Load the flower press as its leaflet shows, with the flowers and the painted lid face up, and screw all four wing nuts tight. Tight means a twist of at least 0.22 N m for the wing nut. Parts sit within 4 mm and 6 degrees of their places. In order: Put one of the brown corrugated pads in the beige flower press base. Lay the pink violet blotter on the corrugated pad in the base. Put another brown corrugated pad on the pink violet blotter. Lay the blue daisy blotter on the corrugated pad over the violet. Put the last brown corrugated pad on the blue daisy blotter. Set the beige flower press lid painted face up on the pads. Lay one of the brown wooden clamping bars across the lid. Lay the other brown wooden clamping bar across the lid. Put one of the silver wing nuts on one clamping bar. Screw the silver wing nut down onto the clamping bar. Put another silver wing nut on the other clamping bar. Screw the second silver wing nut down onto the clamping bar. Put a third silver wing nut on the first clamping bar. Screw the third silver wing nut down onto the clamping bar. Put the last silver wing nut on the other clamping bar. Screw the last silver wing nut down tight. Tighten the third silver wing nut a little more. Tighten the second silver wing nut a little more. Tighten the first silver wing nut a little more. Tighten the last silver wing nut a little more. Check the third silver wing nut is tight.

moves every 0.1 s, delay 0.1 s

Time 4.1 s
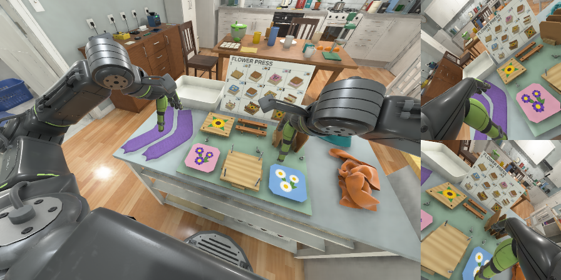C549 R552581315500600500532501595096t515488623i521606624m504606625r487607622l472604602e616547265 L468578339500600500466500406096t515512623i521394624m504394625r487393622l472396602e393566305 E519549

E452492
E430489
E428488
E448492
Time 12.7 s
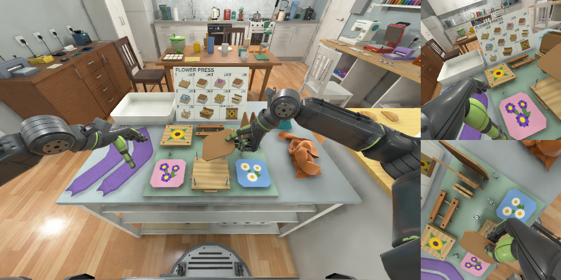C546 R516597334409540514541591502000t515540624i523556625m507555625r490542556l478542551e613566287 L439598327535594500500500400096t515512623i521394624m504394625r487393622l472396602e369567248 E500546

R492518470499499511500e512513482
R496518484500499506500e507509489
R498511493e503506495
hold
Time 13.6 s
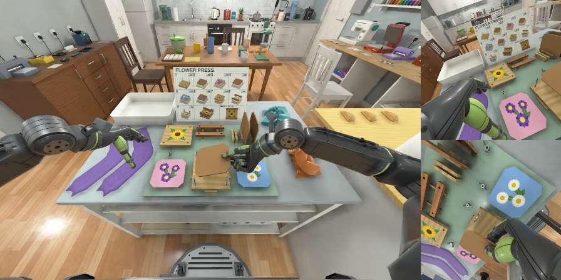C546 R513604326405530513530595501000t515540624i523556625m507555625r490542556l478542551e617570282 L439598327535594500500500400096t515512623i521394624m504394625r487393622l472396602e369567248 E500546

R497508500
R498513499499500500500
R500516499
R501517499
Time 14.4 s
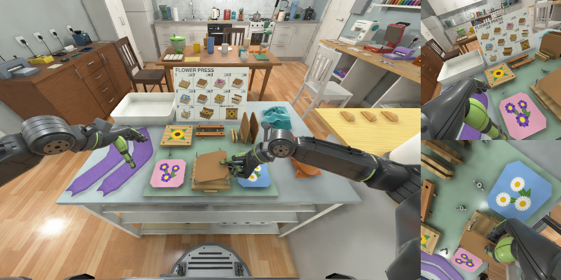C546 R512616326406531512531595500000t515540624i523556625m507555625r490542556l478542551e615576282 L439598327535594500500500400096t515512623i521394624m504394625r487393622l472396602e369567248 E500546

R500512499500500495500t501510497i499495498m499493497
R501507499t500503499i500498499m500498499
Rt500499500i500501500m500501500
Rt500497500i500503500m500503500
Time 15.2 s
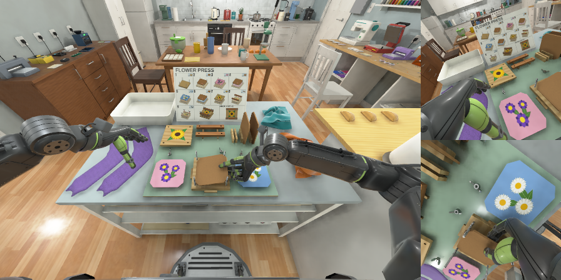C546 R512621326407536512536593500013t515534625i523561625m507561626r490542557l478541552e614577283 L439598327535594500500500400096t515512623i521394624m504394625r487393622l472396602e369567248 E500546

R501499499500500499500m500499500r500500504l501499505
R503499499500500495500r500500503
R505500499500500490500i501500500r500500502l501499504
R508501499500500487500r500500502
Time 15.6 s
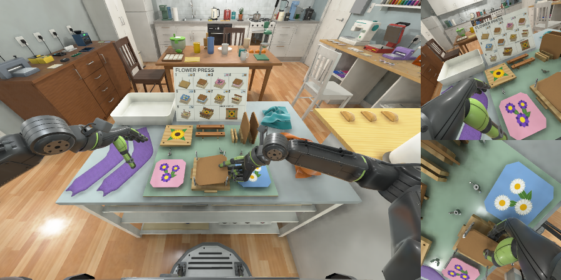C546 R513621326409541512541591500013t515533625i523561625m507561626r490541562l478539558e612576285 L439598327535594500500500400096t515512623i521394624m504394625r487393622l472396602e369567248 E500546

R510502499501499487500r500500502
R512501499500499489500r500500502
R514497499500500491500e501489503
R515486499500500494500r500499501
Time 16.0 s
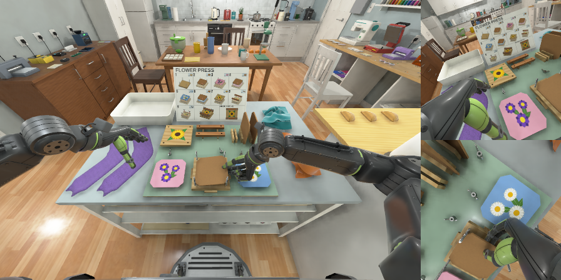C546 R517623326417555511555584501013t515533625i524561625m507561626r490541565l479539559e611574287 L439599327535594500500499400096t515512623i521394624m504394625r487393622l472396602e369567248 E500546

R514476499501499497500
R511475500503494496500
R508480500505487493500
R507482501508481490500
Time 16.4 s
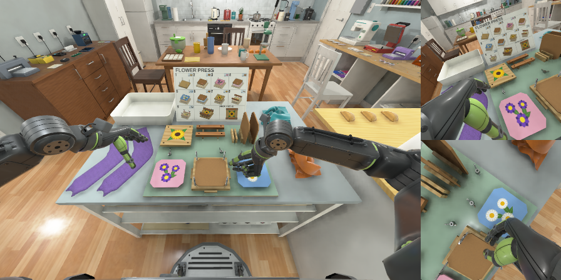C546 R523615326422562508562578507013t515533625i524561625m507561626r490540566l479539559e613567287 L439598327535594500500500400096t515512623i521394624m504394625r487393622l472396602e369567248 E500546

R507481502510478488500
R508479501511476487500
R508479500511476487500
R507481500509478488500
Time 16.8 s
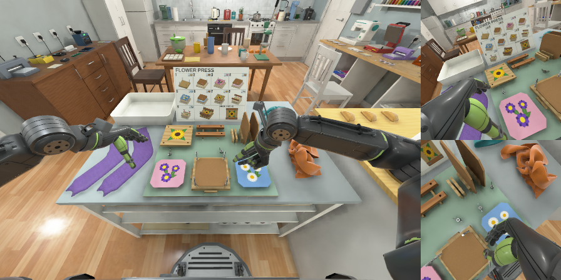C546 R527607326434575494567563540013t515533625i524561625m507561626r490540566l479539559e612560289 L439599327535594500500499400096t515512623i521394624m504394625r487393622l472396602e369567248 E500546

R506485500507482490500e498485503
R505489500506487493500
R503492499504491495500
R502495499502495497500
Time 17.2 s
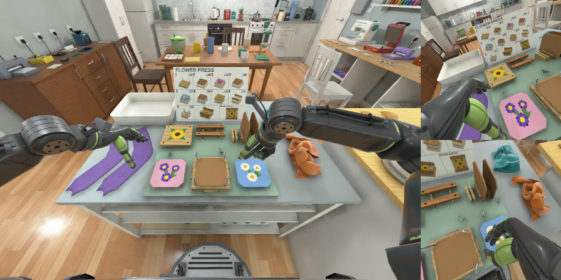C546 R529602326446583488562550560013t515533625i524561625m507561626r490540566l479539559e612556290 L439598327535594500500499400096t515512623i521394624m504394625r487393622l472396602e369567248 E500546

hold
hold
hold
Li499500500m500507500r500502500
Li497500500m500533494r500520501l501508504
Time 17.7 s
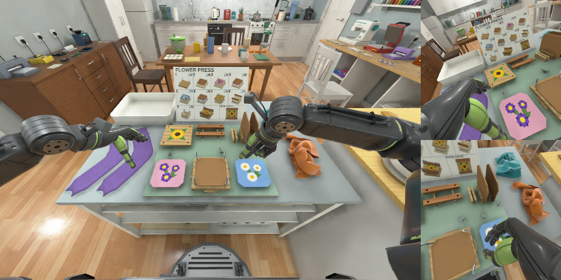C546 R530601326449585487561547564013t515533625i524561625m507561626r490540566l479539559e611555290 L439598327535594500500500400096t515512623i521394624m504394625r487393622l472396602e369567248 E500546

Li495500500m501555473r501551487l503537506
Li495500500m502551457r502562458l507561486
Lm502528461r502542447l506553460
Lr502515462l505527456
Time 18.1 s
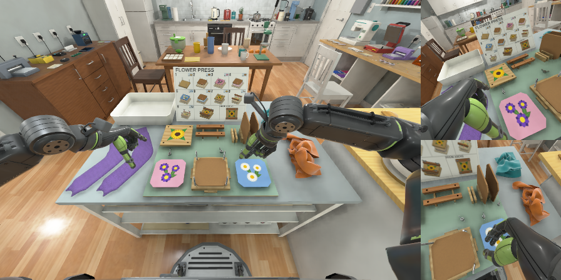C546 R530601326449585487561547564013t515533625i524561625m507561626r490540566l479539559e611555290 L439598327535594500500500400072t515512623i515395624m506455585r489459584l478457590e369567248 E500546

Lm500503492l501504474
Lm500500494l500500491
Lr500500498
Lr500500498l500500498
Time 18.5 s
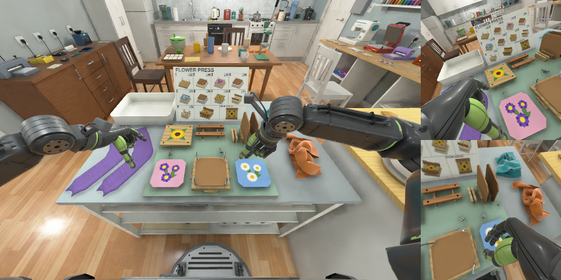C546 R530601326449585487561547564013t515533625i524561625m507561626r490540566l479539559e611555290 L439598327535594500500499400072t515512623i515395624m506457576r490460569l479461563e369567248 E500546

Lr500500498l500500498
Lr500500498
Ll500500498
Rt500498500i500503501m499499499
Rt500487502i499516503m499490490
Rt499471502i497531502m499481471
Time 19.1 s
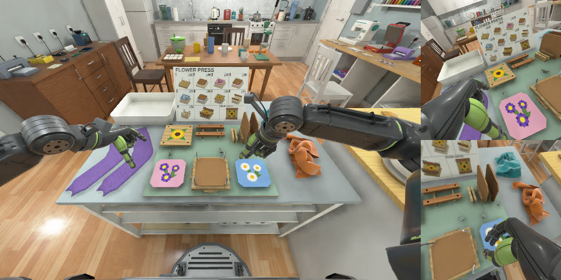C546 R530601326449585487561547564015t515532625i524563626m506560625r490540566l479539559e611555290 L439598327535594500500499400072t515512623i515395624m506456574r490460566l479461560e369567248 E500546

Rt500462499i495536499m500485463
Rt500468496i495528496m501495465
Ri494515496m501500479
hold
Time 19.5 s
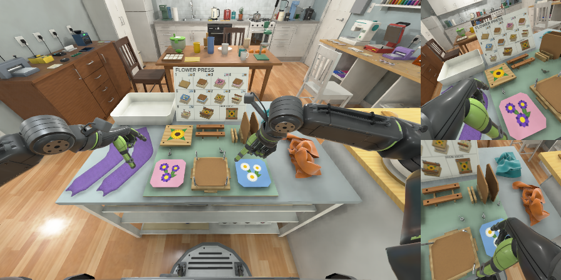C546 R530601326449585487561547564068t515491624i518604625m506543580r490540566l479539559e611555290 L439598327535594500500500400072t515512623i515395624m506456574r490460566l479461560e369567248 E500546

Rm500500495
hold
hold
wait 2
Rt500516502i499490502 L498514499500501499500t500490502i500516502
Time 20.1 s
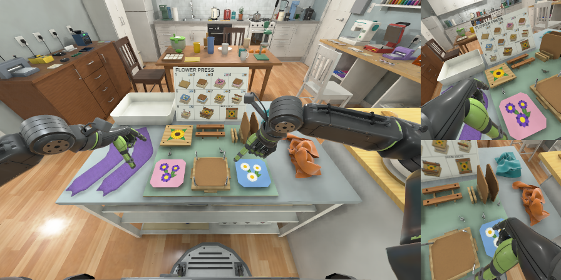C546 R530601326449585487561547564071t515488623i516605624m506543575r490540566l479539559e611555290 L439598327535594500500500400072t515512623i515395624m506456574r490460566l479461560e369567248 E500546

Rt500518502i499488502 L495531499500501498500t500488502i500517502
Ri500488501 L495541499500500498500t500487501i500515501
R498499499501499500500t500511500 L497542499501500499500t500490500i500511500
R490500499503496499500t500505500i500499498 L499537499t500491500i500504500
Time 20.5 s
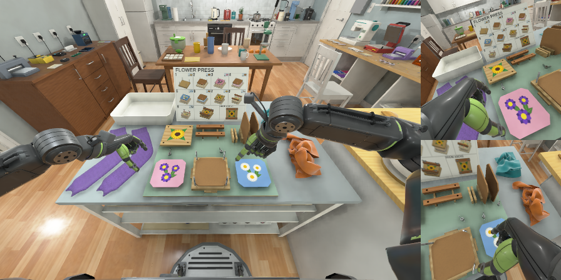C546 R530601326449585487561547564047t515505625i515590627m506543575r490540566l479539559e611555290 L437612327537593499500499400050t515499625i515412626m506456574r490460566l479461560e368568245 E500546

R479500499505491497500t500505500i500495499 L500528499t500491500i500504500
R466501500507486494500t500501500i500501500 L500516499t500498500i500504500
R456501500509482492500t500506499i500496500m500500498r500500499l500500499 Lt500488499i501516498m500500498r500499498l500499498
R446502500511478490500t500501500i500497500m500500499r500500501l501500500e451492532 Lt500498500i500501500m500501500r500499500l500499500
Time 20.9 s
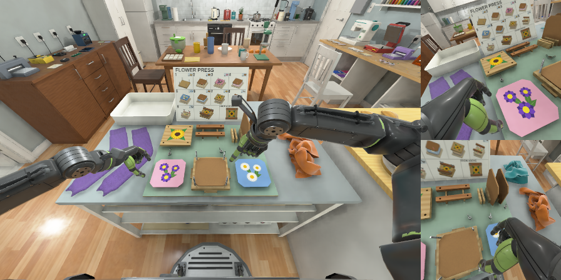C546 R521602326455588486554539574040t515510625i515588626m506543575r490540566l479539559e604555296 L437622326537593499499500400039t515491625i515418626m506456574r490460566l479461560e368570244 E500546

R439502499513475490500i500498500r500500501 Li500496500m500500501r500500501
R436502499514474489500i500497500m500500501r500500501l500500501 Lt500503500m500500501
R438502499514474490500i500497500 L501498499
R445504498512477491500e444491512
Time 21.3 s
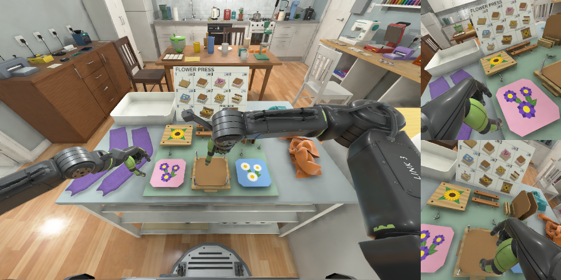C546 R497603326474596490528517594038t515512625i515586626m506543574r490540566l479539559e580552309 L437622326537593500499500400035t515488625i515419625m506456574r490460566l478460560e369570244 E500546

R455508498510481492500t500502500i500499500
R471521499507487495500t500508499i500494499m500500498r500500498l501500498
R486534499504493498500t500502500i500497500m500500499r500500499l501500500
R496536500t500498500i500500499m500500501r500500501
